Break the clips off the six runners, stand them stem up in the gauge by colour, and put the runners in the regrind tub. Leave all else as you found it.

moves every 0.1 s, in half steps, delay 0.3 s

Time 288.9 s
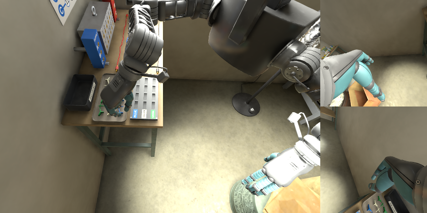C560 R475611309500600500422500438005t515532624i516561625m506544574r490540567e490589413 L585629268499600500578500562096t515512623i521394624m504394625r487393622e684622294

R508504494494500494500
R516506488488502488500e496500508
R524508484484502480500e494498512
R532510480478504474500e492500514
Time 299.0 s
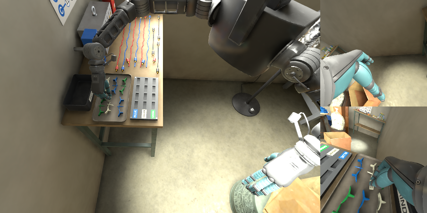C560 R444668360523597498483502402000t515541625i517554625m506544568r490541560e479605461 L585629268499600500578500562096t515512623i521394624m504394625r487393622e684622294

R530450510500500496500
R556460523500500494500e505476546
R578478533498500490500m500500501r500500501e511480562
R592494537498502488500
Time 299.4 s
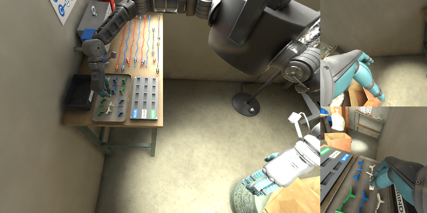C560 R445663362524597498482502402000t515541624i516555626m506544568r490541560e479604463 L585629268499600500578500562096t515512623i521394624m504394625r487393622e684622294

R596496537498502488500t501507498i501494498m500501500r500501500
R596496537498500488500t501508497i501493497m500501498r500501499
R596496537498500488500t501509497i501492497r500501498
R590498535498500488500t502510497i502491497m500500497r500501497
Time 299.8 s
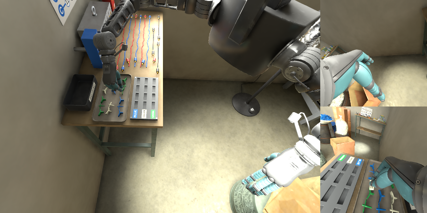C560 R461658368530595497482503402000t515541624i516554626m506544568r490541560e481600474 L585629268499600500578500562096t515512623i521394624m504394625r487393622e684622294

R580496531498500488500t502510497
R558502523498500490500m500500497
R534510512t501509497i501492497r500500499
R514514504t501507497i500493497
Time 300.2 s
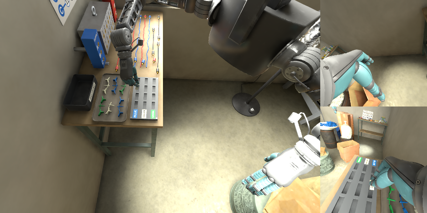C560 R482657376538592495481502402000t515541624i517554626m506545565r490543557e487600489 L585629268499600500578500562096t515512623i521394624m504394625r487393622e684622294

R506508500t501505499i500496499m500500501r500499501
R502504500m500500503r500499502
Rm500499504r500499503
Ri501495498
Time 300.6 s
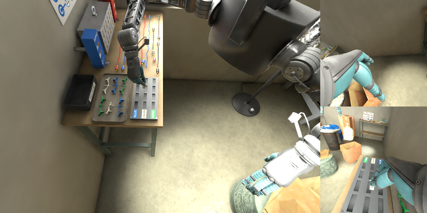C560 R487659377540592495481502402000t515541624i516554626m506545563r490543556e488601491 L585629268499600500578500562096t515512623i521394624m504394625r487393622e684622294

hold
hold
hold
R502512500502500498500e498498498
